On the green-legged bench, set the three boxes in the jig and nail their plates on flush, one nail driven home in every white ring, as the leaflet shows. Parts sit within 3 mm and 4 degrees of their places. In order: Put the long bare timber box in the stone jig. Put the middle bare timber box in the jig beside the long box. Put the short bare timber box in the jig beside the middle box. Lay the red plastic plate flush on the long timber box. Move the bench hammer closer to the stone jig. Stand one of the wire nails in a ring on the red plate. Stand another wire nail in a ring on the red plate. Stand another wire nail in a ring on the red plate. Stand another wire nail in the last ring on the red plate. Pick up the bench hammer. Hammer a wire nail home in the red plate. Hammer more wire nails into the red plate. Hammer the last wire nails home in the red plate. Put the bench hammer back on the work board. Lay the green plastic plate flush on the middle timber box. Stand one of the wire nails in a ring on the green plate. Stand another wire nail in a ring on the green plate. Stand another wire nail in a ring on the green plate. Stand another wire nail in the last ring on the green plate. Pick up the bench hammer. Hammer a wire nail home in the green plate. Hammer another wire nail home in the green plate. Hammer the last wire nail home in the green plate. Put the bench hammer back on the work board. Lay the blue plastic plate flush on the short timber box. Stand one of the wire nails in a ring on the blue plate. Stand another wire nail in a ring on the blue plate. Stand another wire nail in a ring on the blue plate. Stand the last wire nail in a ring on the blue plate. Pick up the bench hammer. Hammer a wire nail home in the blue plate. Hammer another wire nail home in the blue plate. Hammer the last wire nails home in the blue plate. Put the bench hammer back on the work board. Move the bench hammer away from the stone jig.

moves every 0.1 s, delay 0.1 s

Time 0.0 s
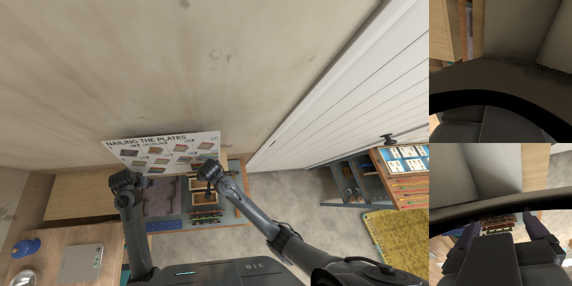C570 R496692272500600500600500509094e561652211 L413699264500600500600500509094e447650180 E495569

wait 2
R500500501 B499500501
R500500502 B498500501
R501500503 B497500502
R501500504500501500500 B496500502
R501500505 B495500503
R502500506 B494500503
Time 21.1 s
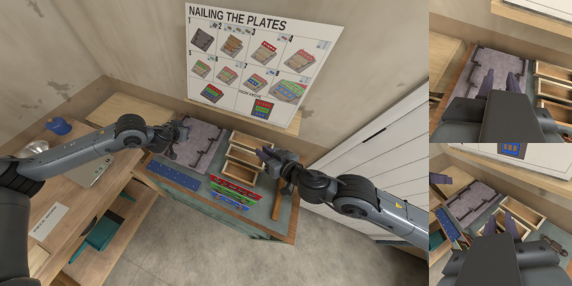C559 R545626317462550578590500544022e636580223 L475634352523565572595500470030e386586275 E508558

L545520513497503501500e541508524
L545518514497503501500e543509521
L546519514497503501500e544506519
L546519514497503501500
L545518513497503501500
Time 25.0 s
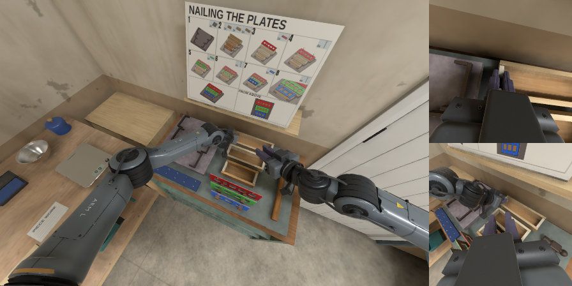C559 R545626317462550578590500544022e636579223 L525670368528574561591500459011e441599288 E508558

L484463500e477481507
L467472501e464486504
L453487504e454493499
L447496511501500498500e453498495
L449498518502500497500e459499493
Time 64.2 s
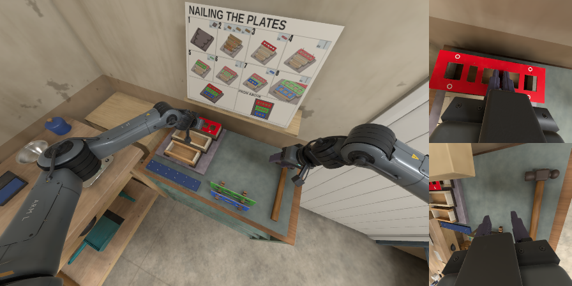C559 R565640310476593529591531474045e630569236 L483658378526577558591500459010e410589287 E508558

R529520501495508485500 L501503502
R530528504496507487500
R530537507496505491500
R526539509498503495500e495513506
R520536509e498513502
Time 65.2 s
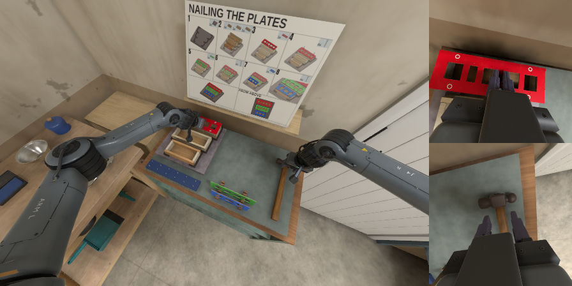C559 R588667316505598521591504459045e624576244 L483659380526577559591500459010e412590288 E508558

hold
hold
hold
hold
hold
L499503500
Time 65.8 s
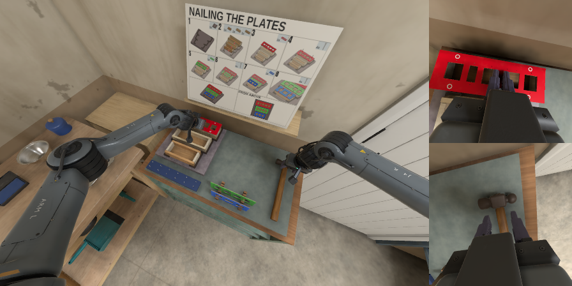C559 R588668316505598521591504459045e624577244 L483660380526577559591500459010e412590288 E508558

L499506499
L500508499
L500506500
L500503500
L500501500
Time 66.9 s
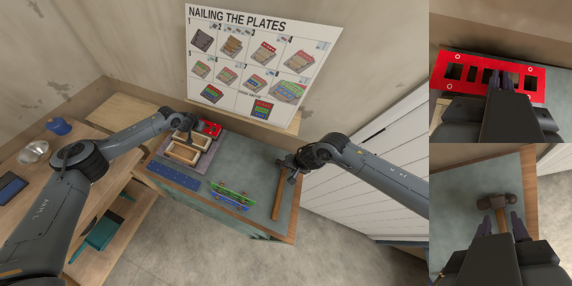C559 R588672316505598521591504459045e623579245 L483663379526577559591500459010e413592287 E508558

R500517500
R501512500
R500506500
hold
hold
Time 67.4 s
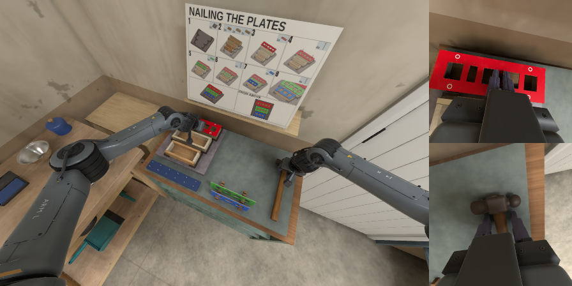C559 R588679316505598521591504459045e623582245 L483663379526577559591500459010e413592287 E508558

R500500500500500500460
R501500500500500500460
R500500500500500500460
R500500500
R500500500500500499462
hold
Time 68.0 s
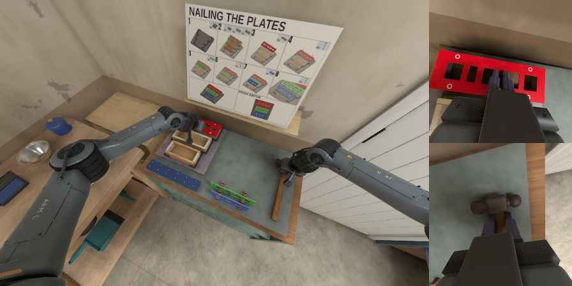C559 R588679316506598521591504459025e622582245 L483663379526577559591500459010e413592287 E508558

hold
hold
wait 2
R500492500
R500482500
R499466501e505483497
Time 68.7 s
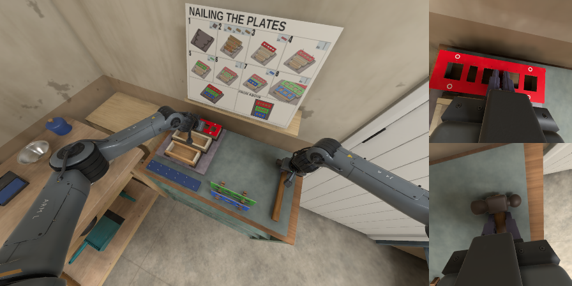C559 R588676316506598521591503459025e623581245 L483663379526577559591500459010e413592287 E508558

R498453498e507476495
R492450491e508476493
R485453485500499501500
R477462486500494500500
R470472491501489500500e496479504
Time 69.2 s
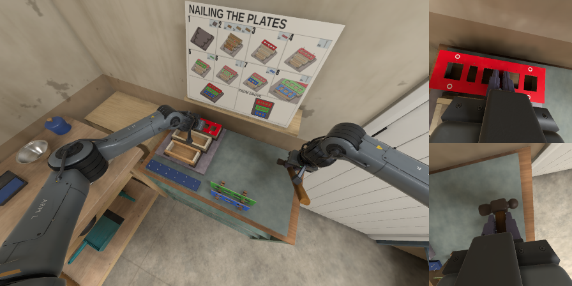C559 R582651310505598521593503463025e626569243 L483662379526577559591500459010e412591287 E508558

R467484498501485500500e491483510
R468493504501483500500e490494512
R469498506501482501500e491498511
R469498506502482501500e490497511
R469498506502482500500
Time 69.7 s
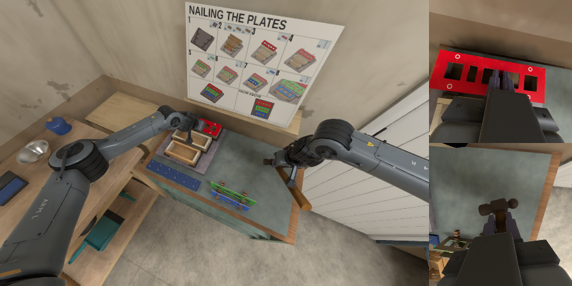C559 R564648311497597524600504494025e620565249 L483663379526577559591500459010e413591287 E508558

R469498506502482500500
R469498506501482500500
R469498506501482500500
R469497506502483500500
R470498505502483500500
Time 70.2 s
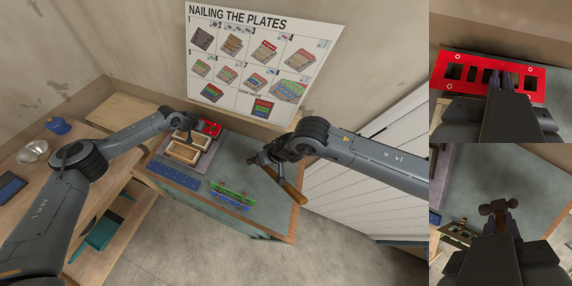C559 R548647314490596524597504526025e614565255 L483662379526577559591500459010e413591287 E508558

R470498505502482501500e484496512
R470498505501482501500
R470498505501482500500
R469498505502483500500
R469498505502483500500
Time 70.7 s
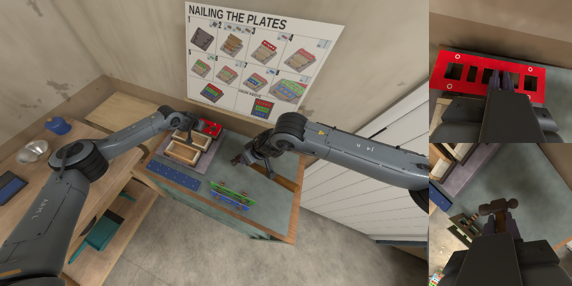C559 R530647317481596521580503560025e603564263 L483663379526577559591500459010e413591287 E508558

R470498505502482500500
R470498505502482501500
R470498505501483501500e477497511
R469499505501483500500e476496511
R469503505502483500500e473499511
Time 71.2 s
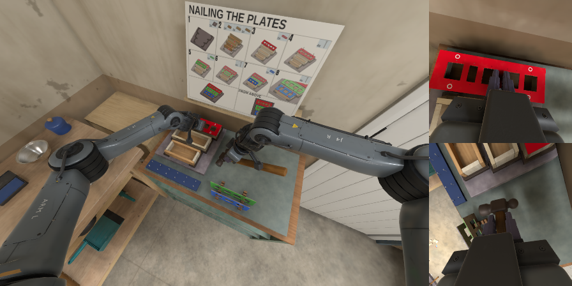C559 R514647319474595516558502581025e594564268 L483662379526577559591500459010e413591287 E508558

R471517502502486500500e474507510
R474530500501490500500
R480534498
R487532498
R493523498
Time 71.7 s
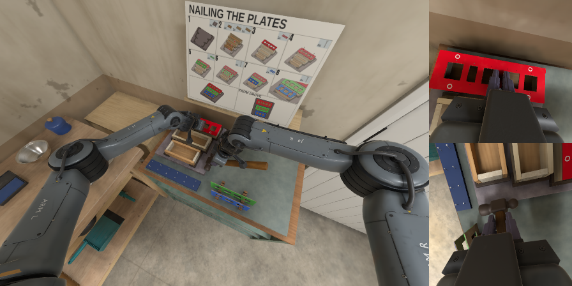C559 R500660320472595512541500591025e580569274 L483662379526577559591500459010e413591287 E508558

R497514499
R499507499500500500500
hold
hold
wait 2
R499501501502500502500
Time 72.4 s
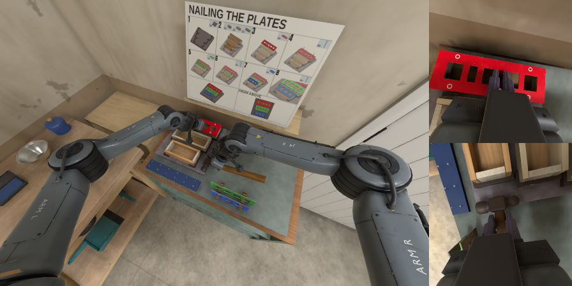C559 R499666319471595512541501591025e578574274 L483662379526577559591500459010e412591287 E508558

R498503501503499506500
R498504501505500509500
R498505501507500512500
R497505501507500513500e527516488
R497505500507500512500e522515489
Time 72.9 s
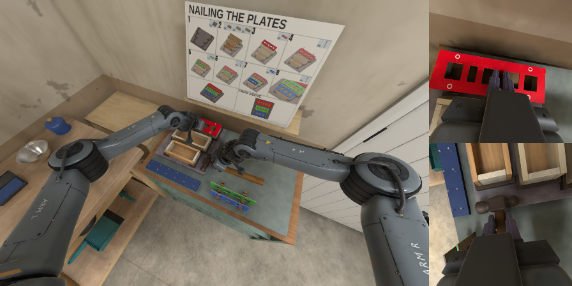C559 R498668320456588519540501591025e590581270 L483662379526577559591500459010e412591287 E508558

R497504501506500510500e516513491
R499504501504500507500
R500505501
R500506500
R500505500
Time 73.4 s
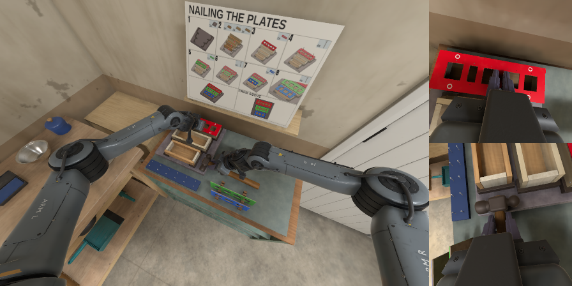C559 R497670320444579525540500591025e595586266 L483663379526577559591500459010e413591287 E508558

R500504499500500500500
hold
hold
R502502498 L500500499500500500516
R503501498 L500499499
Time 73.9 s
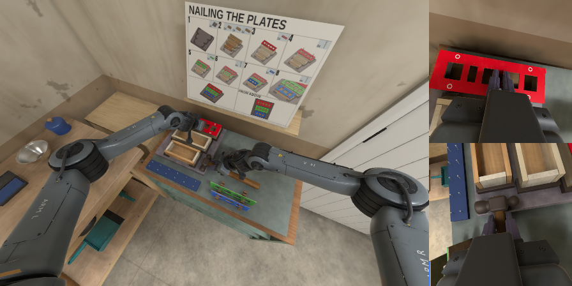C559 R497670320444579525540499591025e595586266 L483663379526577559591500459010e413591287 E508558

R504501498 L500492500
R503502498500500500520 L499485499500501499500
L490480491500502499488
R502501499499500499500 L479479482500503500500
R503495498 L469486475501505500500e456491483
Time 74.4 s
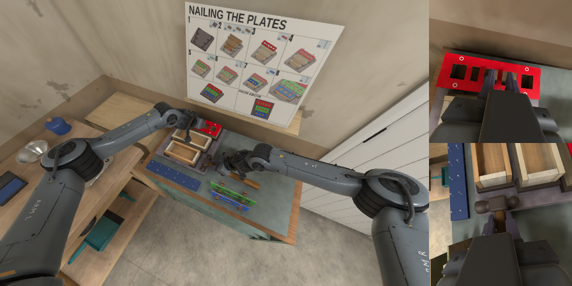C559 R497670320444579525540499591025e596586266 L480655377528576558590499457026e404588285 E508558

R504486498500500499500 L464493470501506499500e451492477
R507474498503499499500 L462497468501507499500e451494472
R511468498506498498500 L461497468501507499500e453494468
R514473499511496496500 L461497468501507498500
R516481500514495495500 L461498468501507499500
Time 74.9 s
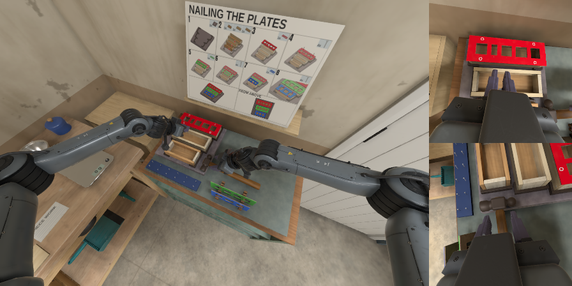C559 R501660319445579528539494592045e601580264 L462651362535575557586500448014e383585273 E508558

R516486499515495495500 L461498468501507499500
R516487500516495495500 L462496469501507499500
R516488501516494495500 L461497469501506499500
R516488500515494494500e517492488 L461497469501506499500
R516487500515495494500e516491488 L462499468501507499500
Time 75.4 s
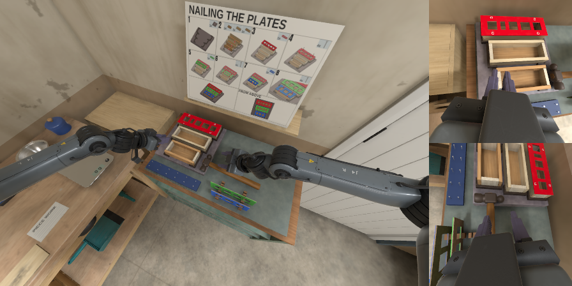C559 R510651319448573545528464589045e611576258 L440650344543573554578500438014e363581251 E508558

R516487500516495495500e516495485 L464503468501507499500
R516487500516495495500 L471517470501505499500
R517486500516495495500 L479530474
R517486500516494495500 L487534480
R516486500516494495500 L492531485
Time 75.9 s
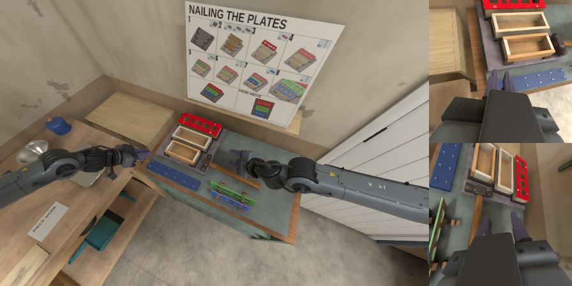C559 R520643319450561562513434574045e622573247 L422658326549571551572500431014e354577231 E508558

R515486500516495495500 L496523490
R515487499516495495500 L497514494
R516486499516495495500 L498506498
R516485499516494495500e513500480
R515486499516494495500e511502481
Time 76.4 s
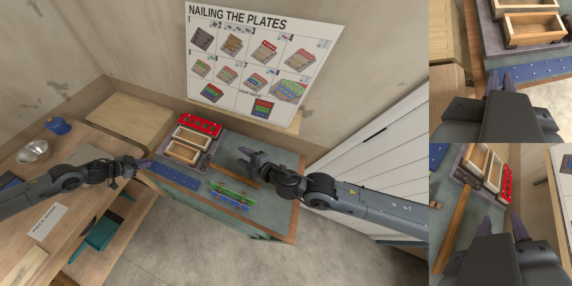C559 R527636318449546572500416554045e629575238 L420667322549571551572500431014e354578231 E508558

R515485500516495495500e511505480
R514487499515495495500e510504481
R513489498513495496500e508502484
R510490499510496497500
R506493500507498498500
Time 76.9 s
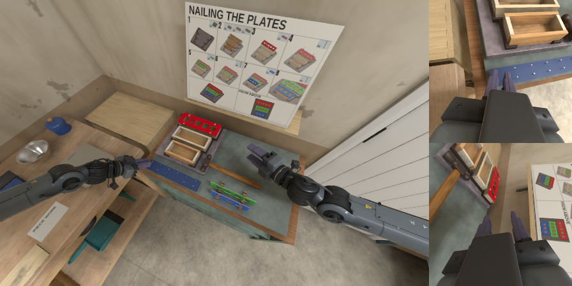C559 R536629318444530578487405527045e634576228 L420667322549571551572500431014e354578231 E508558

R503497500504499499500
L500500500
hold
hold
L500504500500501500500
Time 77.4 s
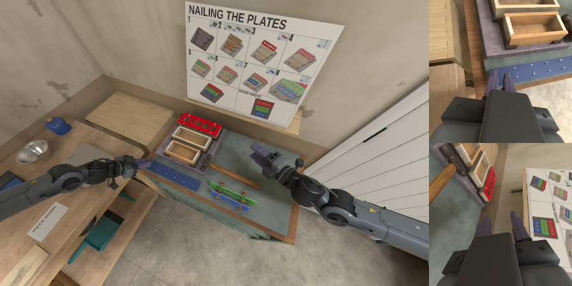C559 R537627317443526578484403521045e635577226 L420667322549571551572500431014e354578231 E508558

L500509500
L501512500
L501512499
L500510499
L500507500
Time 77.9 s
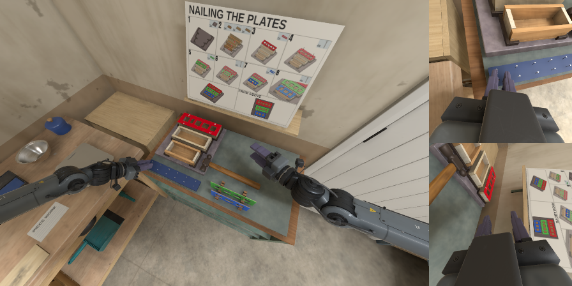C559 R537627317443526578484403521045e635577226 L420672322549571550571500430014e355579233 E508558

hold
hold
L500500500500500500486
hold
hold
hold
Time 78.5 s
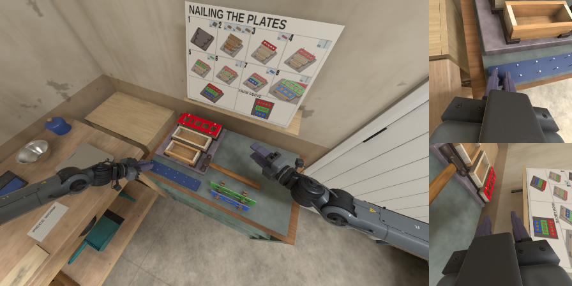C559 R537627317443526578484403521045e635577226 L421673322549571550571500430003e355580233 E508558

hold
hold
L499494500
L500487500
L501477502
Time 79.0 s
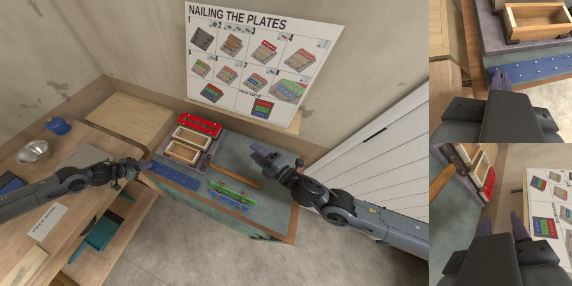C559 R537627317443526578484403521045e635577226 L420671322549571550572500430002e355579232 E508558

L503469504
L508462509
L516460515500499500500
L529474522500497500500
L541490527500496499500e513509536
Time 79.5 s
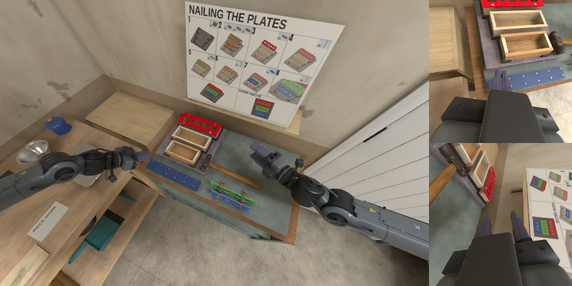C559 R537627317443526578484403521045e635577226 L428653329548571551573500432002e355577234 E508558

L547498529501496499500
L546499530501496500500
L545501529500496500500
L545500529501496500500
L545500529501496500500
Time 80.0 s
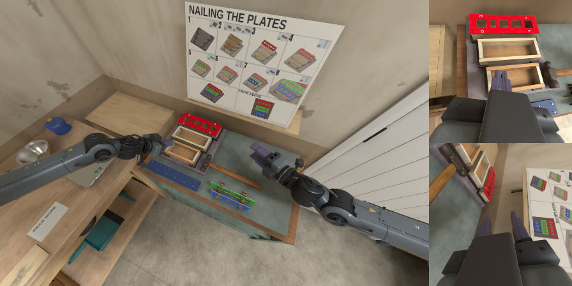C559 R537627317443526578484403521045e635577226 L453652345545570555578500437002e368584258 E508558

L546500529500496500500
L546500529500496500500e538506537
L546499529501495500500
L545499529501495500500
L545500528501496500500
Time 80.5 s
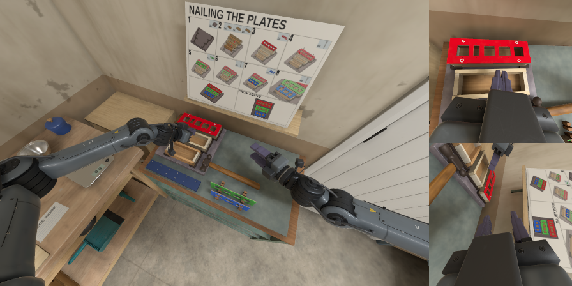C559 R537627317443526578484403521045e635577226 L479652362541570559583500444002e390589277 E508558

L545500529501496500500
L544501529500496500500e550502522
L537503527500497500500e546501517
L528506524501498500500e539503511
L516508517
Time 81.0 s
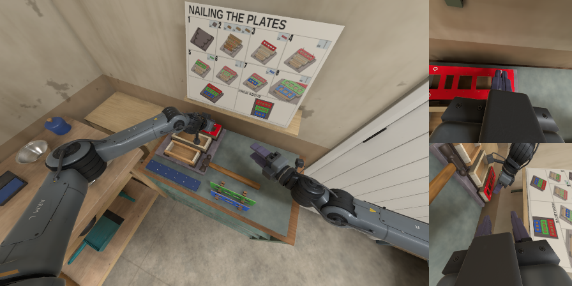C559 R537627317443526578484403521045e635577226 L501654377537569562586500449002e416591288 E508558

L507508511500499500500
L501505506
hold
hold
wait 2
L499503501
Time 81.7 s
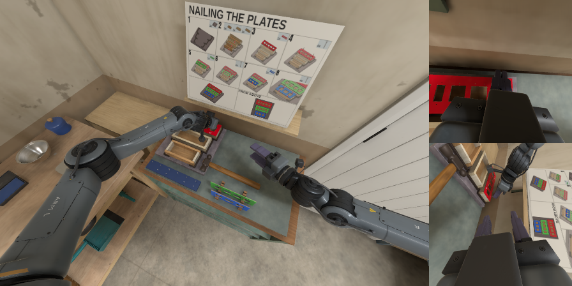C559 R537627317443526578484403521045e635577226 L503656380537569563586500450002e420592289 E508558

L498505501
L499505500
L500504500
L500503500
L500505499499500501500
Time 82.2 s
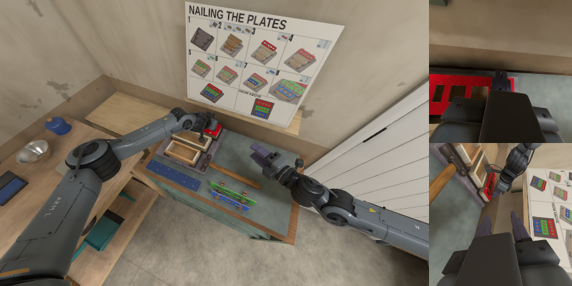C559 R537627317443526578484403521045e635577226 L502658380537569563586500450002e420593289 E508558

L499506498
L499507498
L499508497
L499509497
L499510496
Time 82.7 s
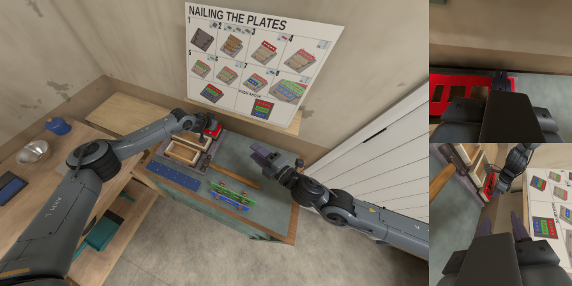C559 R537627318443526578484403521045e635577226 L502658380536569563586500450002e420594288 E508558

L499510496
L499510496498501502500
hold
L499510496498500501500
hold
hold
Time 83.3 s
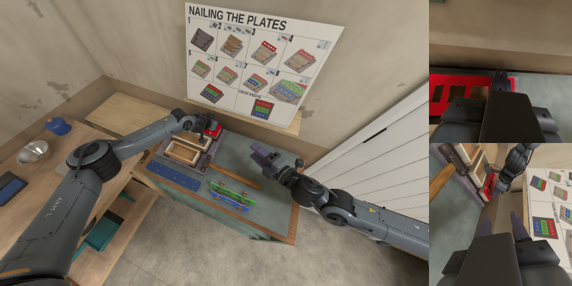C559 R537627318443526578484403520045e635577226 L502658380536569563586500450002e420594288 E508558

L499507497
L499506498499500501500
L500504499
L500503499500500500512
hold
hold
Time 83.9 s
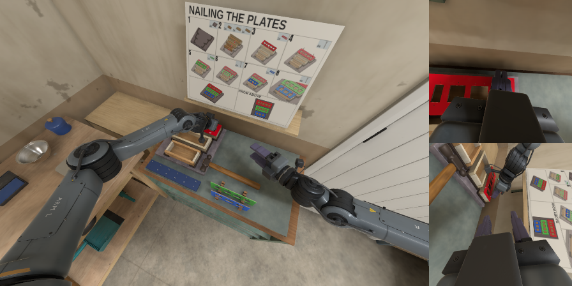C559 R537627317443526578484403521045e635577226 L502658380536569563586500450002e421594289 E508558

hold
hold
hold
hold
hold
hold
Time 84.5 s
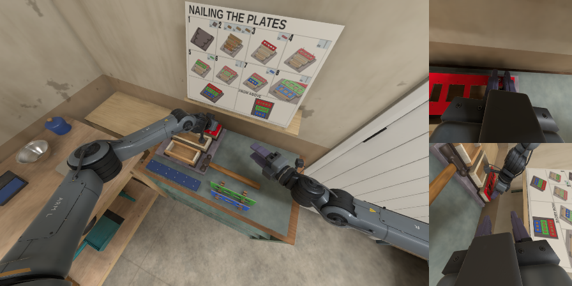C559 R537627317443526578484403521045e635577226 L502659380536569562586500450014e421594289 E508558

hold
hold
L500492500
L498485499
L489484494500501500500
L477488487499503500500e469489495
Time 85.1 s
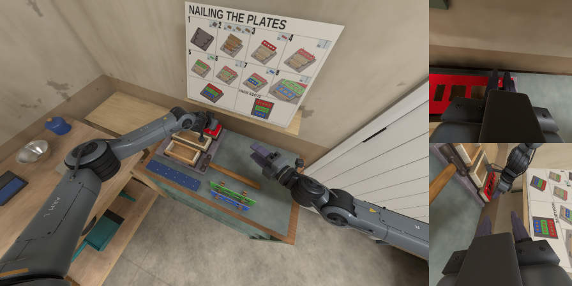C559 R537627317443526578484403521045e635577226 L502656380536569563586500450014e419593289 E508558

L465493481499503500500
L459497477500504501500
L457499475500504501500
L457498475499504500500
L457498475499504500500
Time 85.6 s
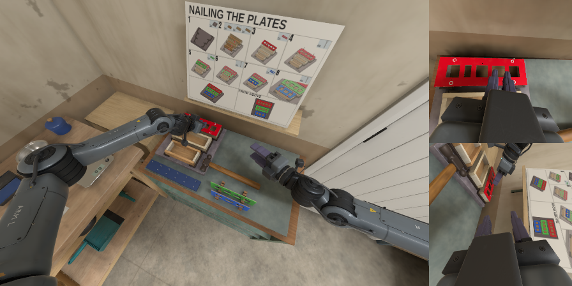C559 R537627317443526578484403521045e635577226 L481651368540570560583501444014e392588279 E508558

L457499475499505500500e458492472
L457499474500505500500e460489470
L456499475500504500500
L457499475499504500500
L457499475499504500500
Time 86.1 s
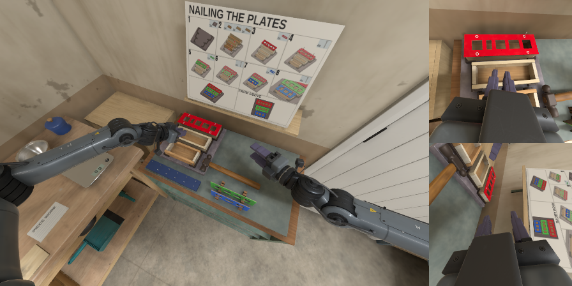C559 R537627317443526578484403521045e635577226 L459650355544570557579501438014e375585266 E508558

L457498475499504500500
L457498475500504500500
L458501475500504500500
L460505475499504500500
L467518476499503500500
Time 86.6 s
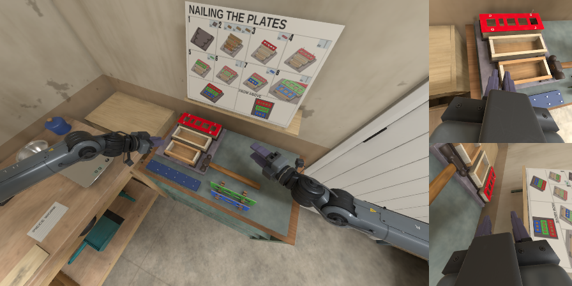C559 R537627317443526578484403521045e635577226 L433650339548571552573500432014e358579242 E508558

L477531477
L487534480
L493531485
L495522491
L497513495
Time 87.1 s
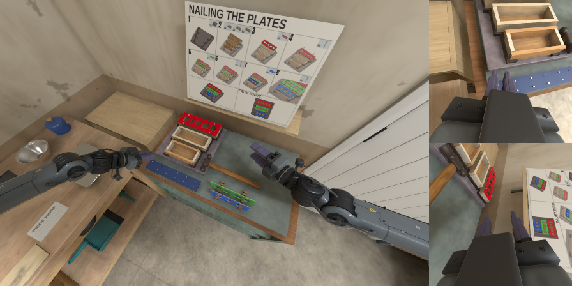C559 R537627317443526578484403521045e635577226 L424664329549571551572500431014e356579236 E508558

L498506498
hold
hold
hold
hold
L501507500
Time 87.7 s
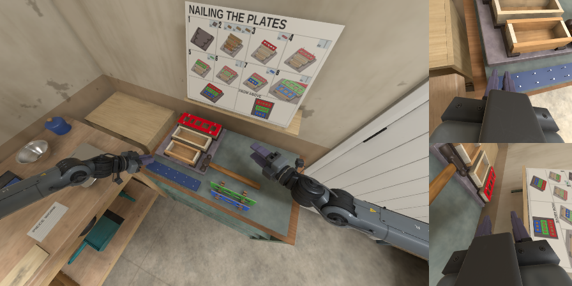C559 R537627317443526578484403521045e635577226 L423668328549571551572500431014e356580236 E508558

L501513500
L501513500501501500500
L500510500
L500506500500500500500
hold
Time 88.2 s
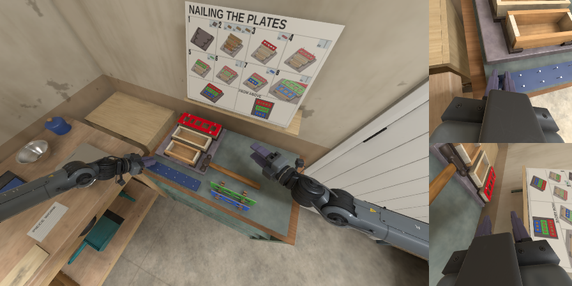C559 R537627317443526578484403521045e635577226 L423673328549571551571500430014e357582237 E508558

hold
L500500500500500500486
hold
hold
hold
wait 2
